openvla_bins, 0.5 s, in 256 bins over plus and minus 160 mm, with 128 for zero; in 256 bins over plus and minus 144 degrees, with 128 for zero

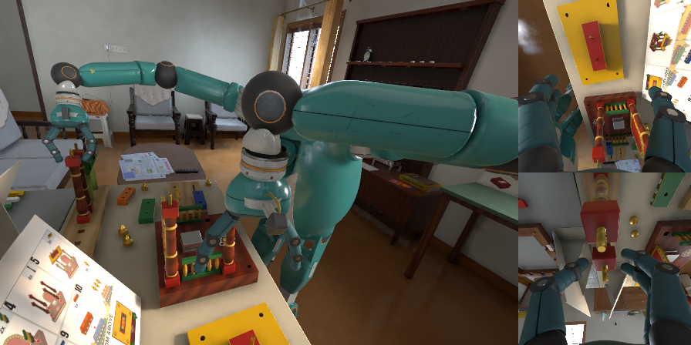R -541 -46 694, 6 100 1, 91 -6 42, 46, tips 0 -32 145, 12 31 147, -12 31 147. L -15 135 368, -13 92 38, -97 -3 -26, 126, tips 0 74 145, 12 -73 147, -12 -73 147. Base. Camera 539, 12 -92 -38

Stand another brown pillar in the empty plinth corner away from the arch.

127 132 130 128 128 128 62 128 133 128 128 122 128 128 122 128 128 128 128 128 128 128 255 128 128 128 128 128 128 128 128 128 128 128 128
